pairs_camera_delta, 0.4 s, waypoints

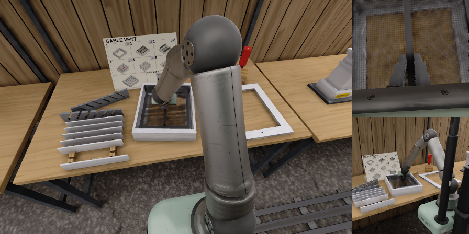R -52 -78 844, 1 4 100, 100 1 -1, 11. Base. Camera 695, 0 -62 -78

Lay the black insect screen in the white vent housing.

position x=+0 y=+26 z=+30 rotation rx=+0.3 ry=+0.0 rz=+0.0 grip=-11
